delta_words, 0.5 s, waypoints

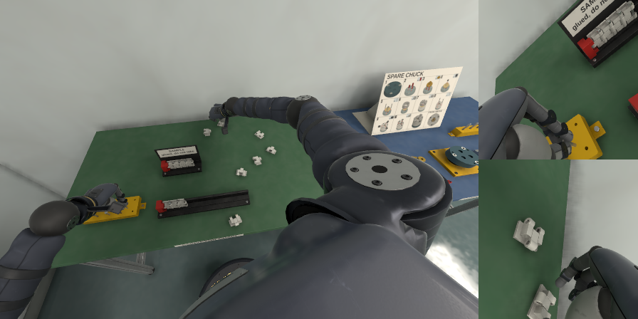R -98 620 704, 14 87 48, -96 0 28, 26, tips 15 19 125, 15 76 126, 7 44 74, -10 40 66, -22 39 60. L -392 560 226, -5 100 1, 16 2 -99, 0, tips 15 -39 125, 24 -51 126, 7 -55 126, -10 -41 59, -21 -41 53. Base. Head -39 54. Camera 651, 0 81 59, 100 0 0

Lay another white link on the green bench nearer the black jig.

R right 2 down 12 away 7 tipaway 0 close 12t500508500i500489500m499500500r500500499l501500499 L right 0t501493498i499503499m500504498r500500500l500500500 E501500
